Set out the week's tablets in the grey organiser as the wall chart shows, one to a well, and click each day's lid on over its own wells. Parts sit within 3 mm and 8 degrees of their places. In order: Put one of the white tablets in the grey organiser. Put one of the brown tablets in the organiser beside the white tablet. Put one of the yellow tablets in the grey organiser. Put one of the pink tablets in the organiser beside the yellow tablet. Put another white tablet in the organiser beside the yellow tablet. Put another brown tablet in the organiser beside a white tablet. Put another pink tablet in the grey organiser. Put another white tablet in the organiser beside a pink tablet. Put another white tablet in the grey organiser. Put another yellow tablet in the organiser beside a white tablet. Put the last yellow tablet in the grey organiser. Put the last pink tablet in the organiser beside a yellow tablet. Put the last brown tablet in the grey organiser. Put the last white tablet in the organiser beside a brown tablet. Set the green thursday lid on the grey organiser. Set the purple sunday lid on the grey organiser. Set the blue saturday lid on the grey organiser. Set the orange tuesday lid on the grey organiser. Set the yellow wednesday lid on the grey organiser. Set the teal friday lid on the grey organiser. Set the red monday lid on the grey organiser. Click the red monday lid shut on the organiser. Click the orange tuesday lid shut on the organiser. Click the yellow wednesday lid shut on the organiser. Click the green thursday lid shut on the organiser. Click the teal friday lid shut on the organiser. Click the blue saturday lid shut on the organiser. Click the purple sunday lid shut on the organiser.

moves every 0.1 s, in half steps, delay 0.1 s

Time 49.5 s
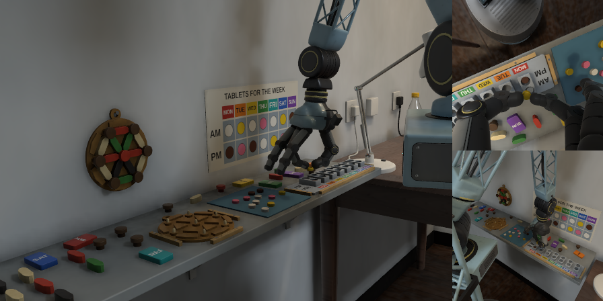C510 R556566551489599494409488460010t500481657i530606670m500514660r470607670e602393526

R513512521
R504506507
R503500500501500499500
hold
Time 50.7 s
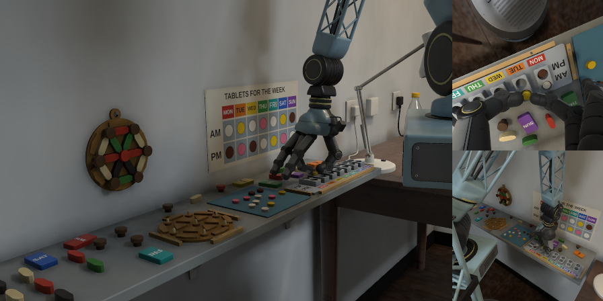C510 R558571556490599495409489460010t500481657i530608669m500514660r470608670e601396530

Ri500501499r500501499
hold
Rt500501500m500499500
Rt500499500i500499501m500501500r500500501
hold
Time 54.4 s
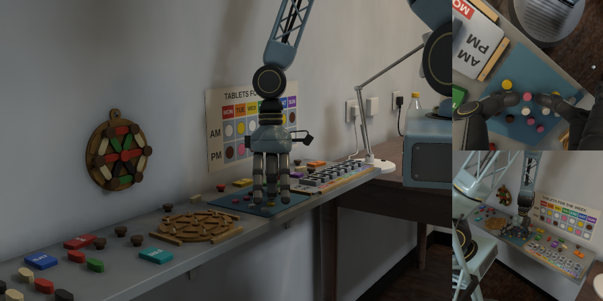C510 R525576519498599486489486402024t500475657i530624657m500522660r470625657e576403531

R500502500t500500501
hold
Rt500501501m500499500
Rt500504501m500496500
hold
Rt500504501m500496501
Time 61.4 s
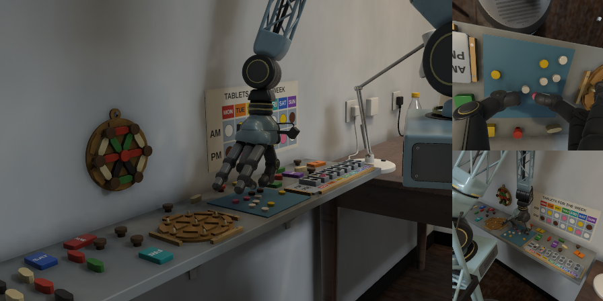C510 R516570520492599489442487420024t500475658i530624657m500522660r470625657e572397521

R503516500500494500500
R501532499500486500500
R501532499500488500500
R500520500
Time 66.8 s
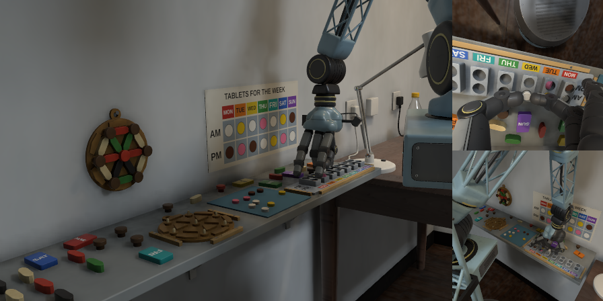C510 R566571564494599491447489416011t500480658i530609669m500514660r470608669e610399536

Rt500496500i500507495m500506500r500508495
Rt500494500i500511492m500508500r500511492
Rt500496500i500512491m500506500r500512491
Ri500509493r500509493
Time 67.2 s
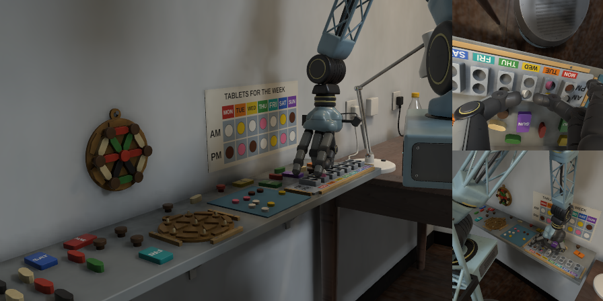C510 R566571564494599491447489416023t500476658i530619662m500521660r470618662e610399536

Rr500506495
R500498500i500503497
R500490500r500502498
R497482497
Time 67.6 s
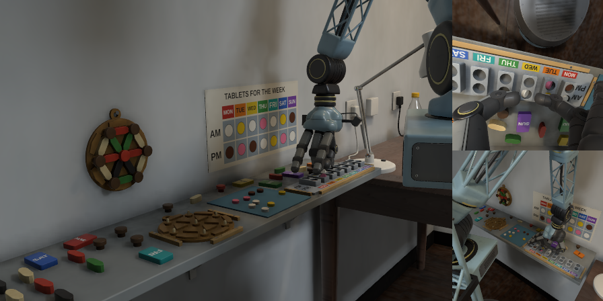C510 R566570564494599491447489416024t500475658i530624658m500522660r470624658e611399535

R483476489500492500500
R465474479500484500500
R439482462499474501500
R420494450497466500500
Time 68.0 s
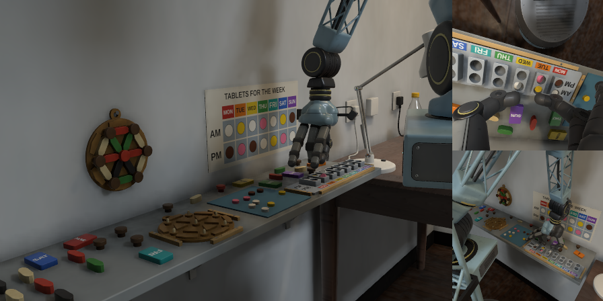C510 R558565559495599490457489411024t500475658i530624657m500522660r470624657e608396532

R410500443497462500500
R407502443499460501500
R410500443499460501500
R410502443497460500500
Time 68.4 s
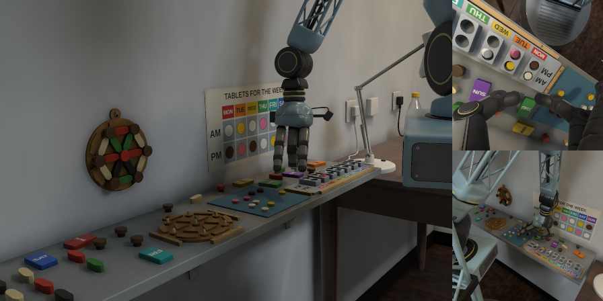C510 R539565547498599488484488402024t500475658i530624657m500522660r470624657e596398533

R411506445497462500500
R417514447499464501500
R435520457499472501500
R456520473499482501500
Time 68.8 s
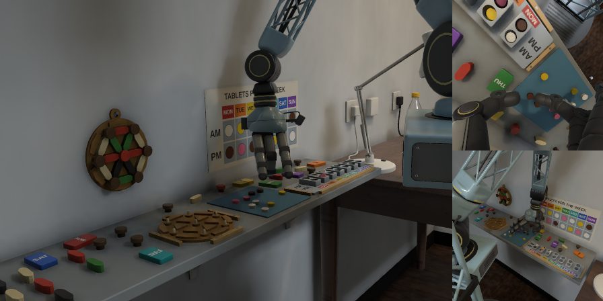C510 R522568536502599487510487401024t500475658i530624657m500522660r470624657e584403535

R479514487499492501500
hold
hold
hold
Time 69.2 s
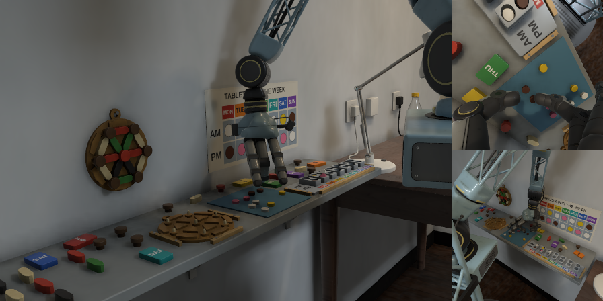C510 R519570534502599486513486402024t500475658i530624657m500522660r470624657e581405536

R503518500
R504536499
R501534499
R500520500
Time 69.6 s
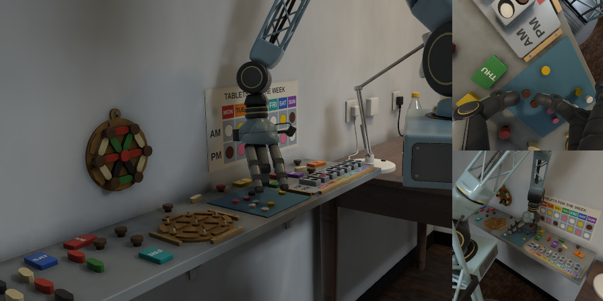C510 R519575534502599486513486402024t500475658i530624657m500522660r470624657e578408538

hold
R500502500
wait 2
Rt500503501m500496500
Rt500504501m500495500
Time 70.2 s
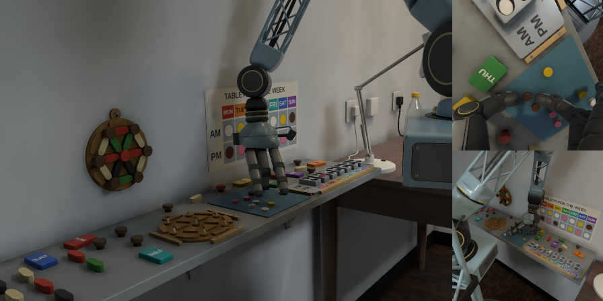C510 R519576534502599486513486402024t500475657i530624657m500522660r470624657e578409539

Rt500504501m500495500
Rt500504500m500495499
Rt500503500m500495500
Rt500503500m500495500
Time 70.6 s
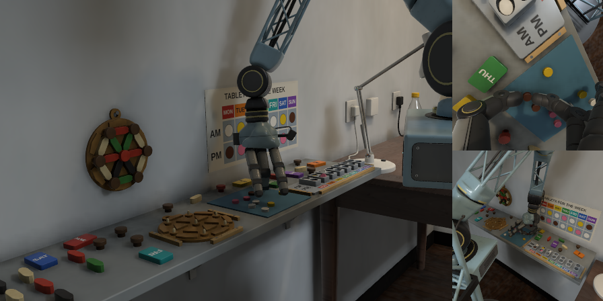C510 R520576534502599486513486402013t500480658i530624657m500516660r470624657e578409539

Rt500503500m500499500
Rt500500499i500499501m500498498r500499501
Rt500501499i500496504m500496498r500495504
Rt500500499i500494505m500496498r500493506
R500496500t500502499i500492506m500495498r500493506
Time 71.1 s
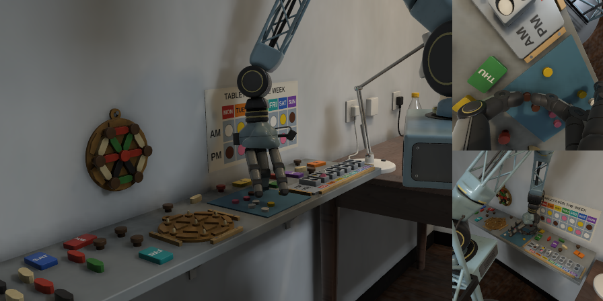C510 R520576534502599486513486402011t500481657i530621660m500515660r470620660e578409539

R500488500i500492506r500493505
R507478504500504500500i500493505r500492506
R523468511500512500500i500494505r500492505
R545462523500522500500i500493504r500493504
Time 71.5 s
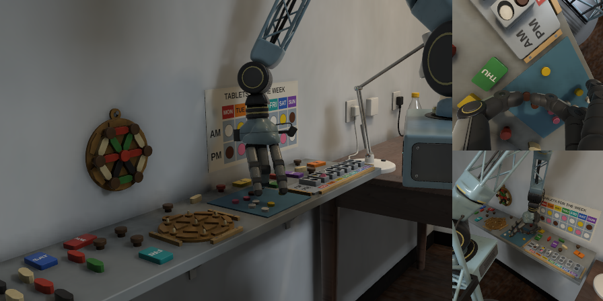C510 R521572535501599486509486401010t500481658i530612667m500514660r470611667e582406537

R566460533501534499500i500493504r500494504
R578468538501540499500
R582484540500542500500
R583496541500544500500
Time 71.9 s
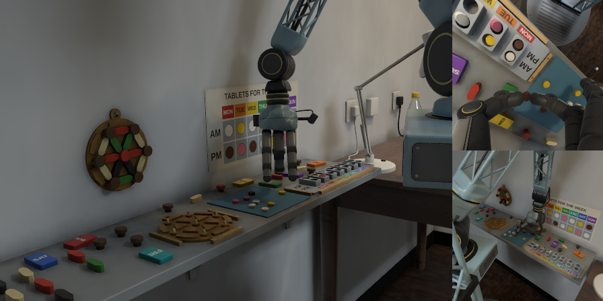C510 R537566543498599487482487402010t500481658i530606670m500514660r470606671e595398532

R583500541501544499500
R582500540501542499500
R582500540501542499500
R580500541501542499500
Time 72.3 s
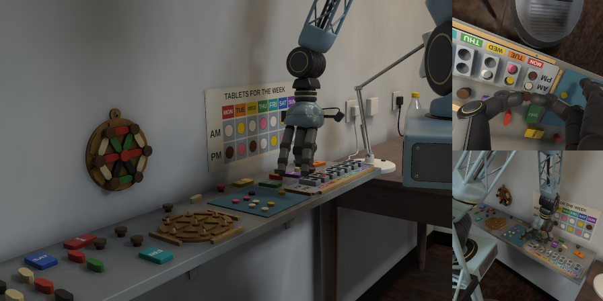C510 R552566551494599489456487411010t500481658i530606670m500514660r470605671e603396531

R580500538501542499500
R569504533501536499500
R549512524501526499500
R527514513501514499500
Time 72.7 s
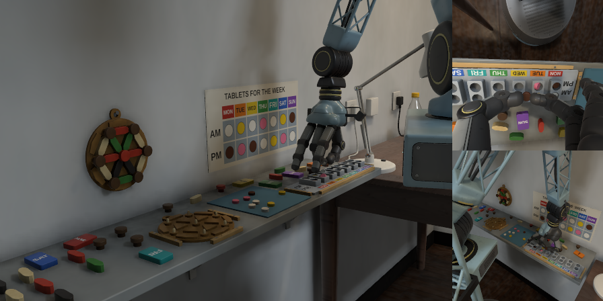C510 R569567559492599491431488428010t500481658i530606670m500514660r470605671e613395530

R511508506501506499500
hold
hold
hold
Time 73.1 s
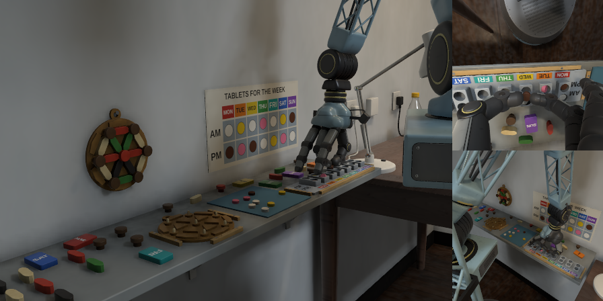C510 R570568560492599492429489430010t500481658i530606670m500514660r470605671e613395530

R499510499
R499518496t500502499i500501500m500497499r500501499
R500518497r500502499
R500512500i500502499
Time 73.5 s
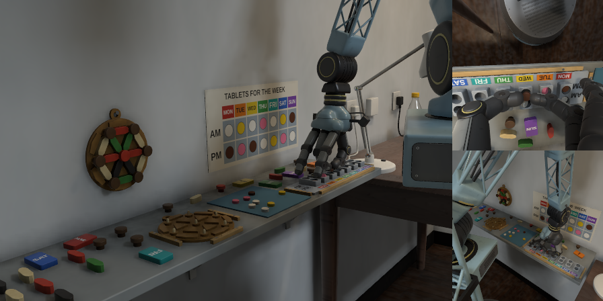C510 R570571559492599492429489430010t500481658i530607670m500514660r470606670e611397532

R500506500r500502499
Ri500502499r500502499
Ri500502499
hold
Rt500501499m500498499
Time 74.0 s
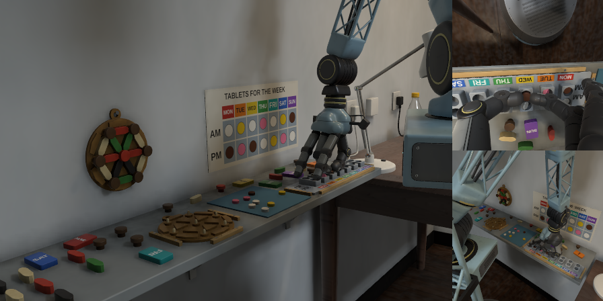C510 R570571559492599492429489430010t500481658i530609669m500514660r470609669e611397533

Rt500501500m500499500
Rt500499500i500499500m500501500
hold
Rt500498500m500502500
Rt500496500i500508495m500505500r500507495
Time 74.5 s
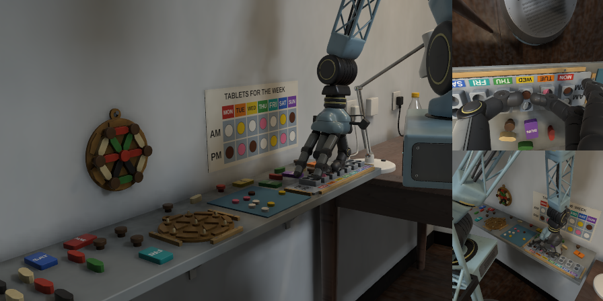C510 R570571559492599492429489430011t500480658i530608669m500515660r470609669e611397533

Rt500494500i500512492m500508500r500511492
Rt500496500i500511492r500512491
Rt500498500i500508493r500508493
Ri500506495r500505496
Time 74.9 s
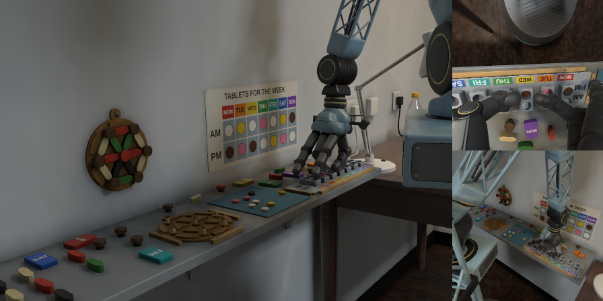C510 R570571559492599492429489430023t500475658i530620661m500522660r470621660e611397533

R500498500r500503497
R500490500
R496482501r500504496
R479482513r500504496
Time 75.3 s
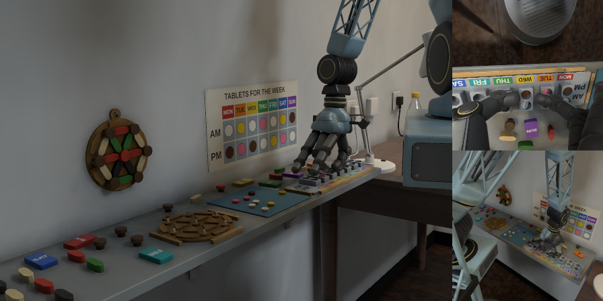C510 R570570559492599492429489430025t500475658i530625657m500523660r470622660e611396531

R462486524
R469494520r500505496
hold
Rr500502498
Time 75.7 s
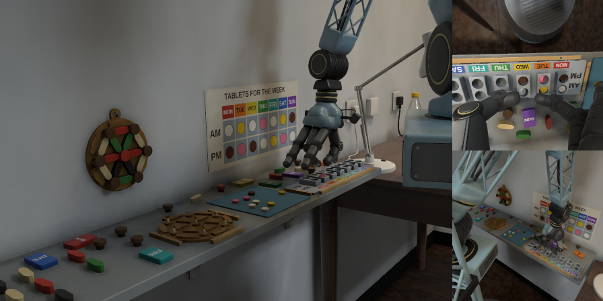C510 R565568563492599492429489430025t500475658i530625657m500523660r470624658e609396532

hold
hold
R500506497
R500512494
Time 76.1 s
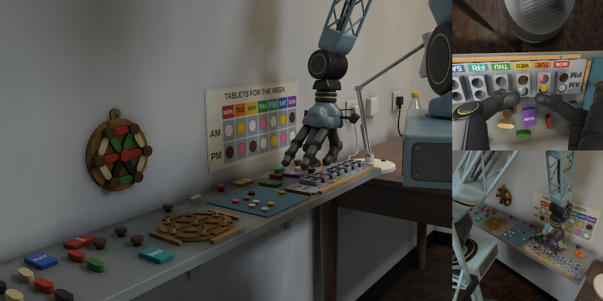C510 R565568563492599492429489430025t500475658i530625657m500523660r470625657e609397532

R499514496
R499510499
R500506500
R500506500
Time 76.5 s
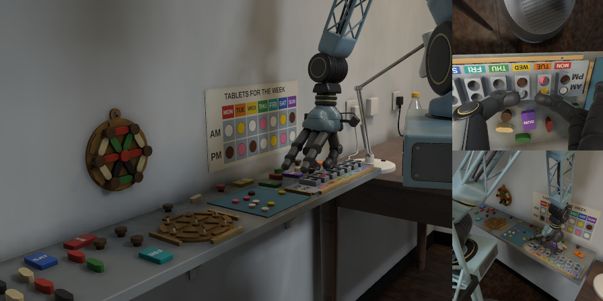C510 R565570562492599492429489430025t500475658i530625657m500523660r470625657e608398534

hold
R499504499
R500504500
R501504499
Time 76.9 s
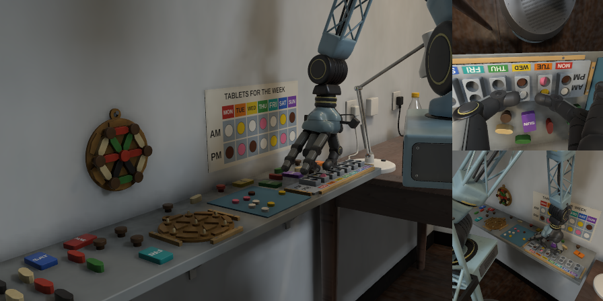C510 R564571562492599492429489430025t500475658i530625657m500523660r470625657e608399535

R500502500
hold
hold
hold
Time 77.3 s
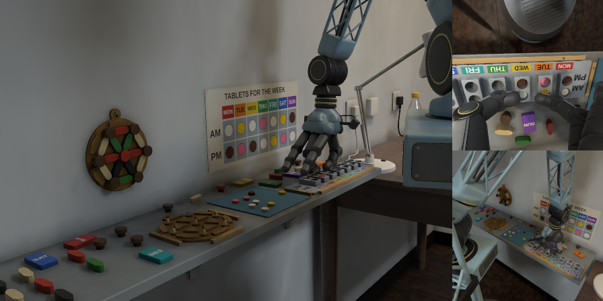C510 R564572562492599492429489430024t500475657i530625657m500523660r470625657e607399535

hold
Rt500500501
hold
hold
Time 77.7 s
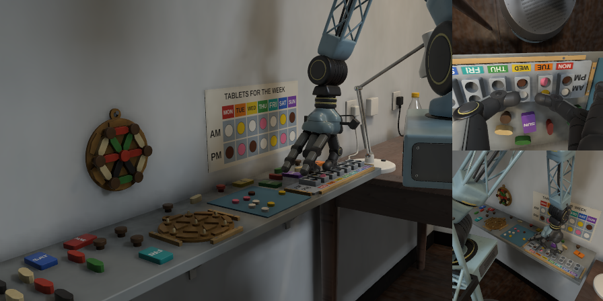C510 R564572562492599492429489430024t500475657i530625657m500523660r470625657e607399535

hold
hold
hold
hold
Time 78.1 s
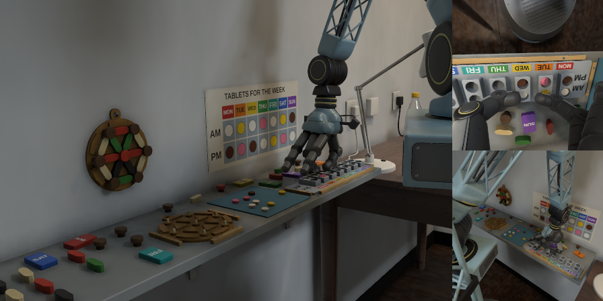C510 R564572562492599492429489430024t500476658i530625657m500523660r470625657e607399535

Rt500499501
hold
R500498500
R500490500
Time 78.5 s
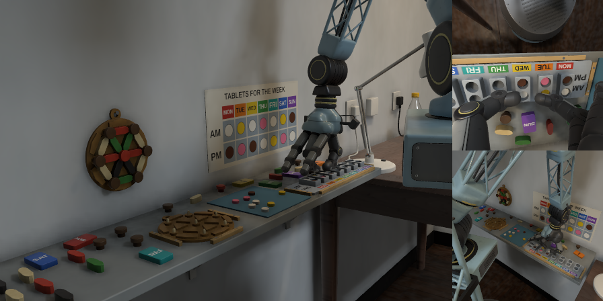C510 R564572562492599492429489430024t500476658i530625657m500523660r470625657e608398534

R499482490
R494478466
R490484448
R489494443t500500499
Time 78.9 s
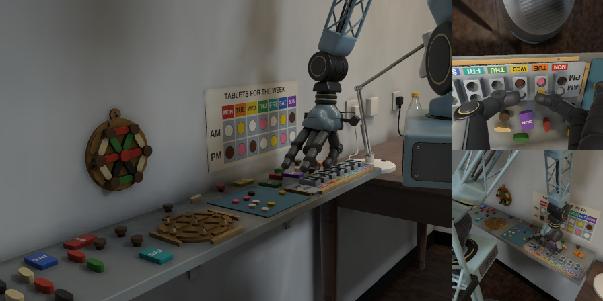C510 R564568558492599492429489430024t500475658i530625657m500523660r470625657e607395529

R490504453
R494504475
hold
hold
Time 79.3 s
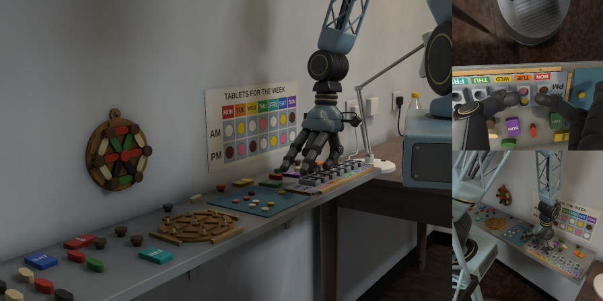C510 R562568550492599493429489430024t500475658i530625657m500523660r470625657e604393527

R500492500
R496486499500498500500
R483486489500488500500
R463494477500476500500
